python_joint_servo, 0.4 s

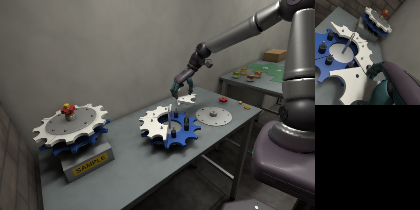R joints 59 31 51 99 15 46 -78, 524 -56 995, 1 0 -100, 60 80 0, 57, tips 14 11 124, 23 83 125, 7 82 125, -10 42 56, -22 42 51. Torso joints 645. Base. Camera 128 619 1374, 57 -67 -48, -79 -61 -8
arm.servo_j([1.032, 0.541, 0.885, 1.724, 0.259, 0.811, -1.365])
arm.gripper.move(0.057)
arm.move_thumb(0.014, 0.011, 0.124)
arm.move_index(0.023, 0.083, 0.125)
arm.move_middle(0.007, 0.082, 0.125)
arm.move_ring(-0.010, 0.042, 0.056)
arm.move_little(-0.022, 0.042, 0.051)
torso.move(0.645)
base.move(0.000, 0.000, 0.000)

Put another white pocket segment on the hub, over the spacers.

arm.servo_j([1.008, 0.522, 1.003, 1.802, 0.252, 0.896, -1.497])
arm.gripper.move(0.042)
arm.move_thumb(0.016, 0.037, 0.120)
arm.move_index(0.022, 0.068, 0.124)
arm.move_middle(0.006, 0.069, 0.122)
